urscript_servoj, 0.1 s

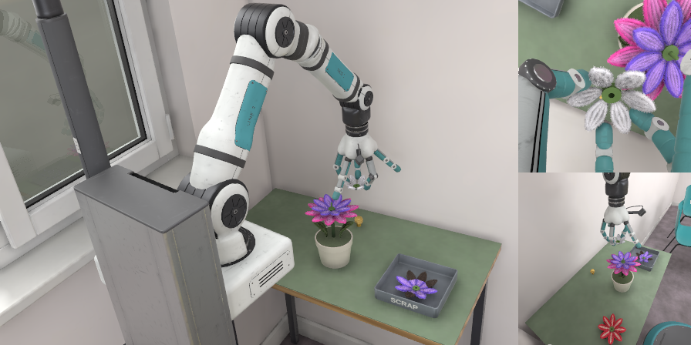R joints -1 31 104 0 46 -71, 592 12 250, 0 0 -100, 31 95 0, 49, tips 0 -32 146, 107 -35 135, 19 27 146, -19 26 146, -110 -36 132. Torso joints 757. Base. Camera -497 -713 1017, 61 63 -48, 66 -74 -12
servoj([-0.0203, 0.5364, 1.8077, 0.0034, 0.7951, -1.2415])
rq_move(175)
set_thumb([0.000, -0.032, 0.146])
set_index([0.107, -0.035, 0.135])
set_middle([0.019, 0.027, 0.146])
set_ring([-0.019, 0.026, 0.146])
set_little([-0.110, -0.036, 0.132])
set_torso([0.757])
set_base([0.000, 0.000, 0.0000])

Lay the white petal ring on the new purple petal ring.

servoj([-0.0608, 0.4685, 1.9276, 0.0168, 0.7497, -1.2109])
rq_move(178)
set_thumb([0.000, -0.031, 0.146])
set_index([0.110, -0.036, 0.132])
set_middle([0.019, 0.025, 0.146])
set_ring([-0.020, 0.026, 0.146])
